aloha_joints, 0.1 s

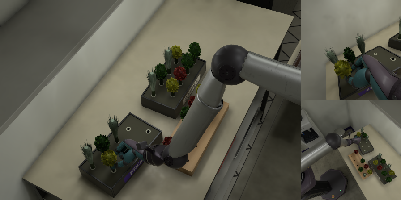R joints 1 86 20 77 15 -46 41, 721 150 106, 59 56 -58, 66 -75 -5, 2, tips 16 33 125, 16 56 125, 7 44 67, -9 40 59, -21 38 54. Torso joints 892. Base. Camera 282 682 1257, 29 -55 -78, -91 -40 -6
[0.013, 1.497, 0.358, 1.338, 0.263, -0.798, 0.721, 0.02, 0.016, 0.033, 0.125, 0.016, 0.056, 0.125, 0.007, 0.044, 0.067, -0.009, 0.040, 0.059, -0.021, 0.038, 0.054, 0.892, 0.000, 0.000, 0.000]

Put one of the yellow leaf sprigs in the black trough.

[0.014, 1.499, 0.360, 1.340, 0.256, -0.804, 0.727, 0.00, 0.016, 0.040, 0.123, 0.017, 0.049, 0.123, 0.007, 0.043, 0.067, -0.010, 0.040, 0.059, -0.020, 0.038, 0.054, 0.892, 0.000, 0.000, 0.000]
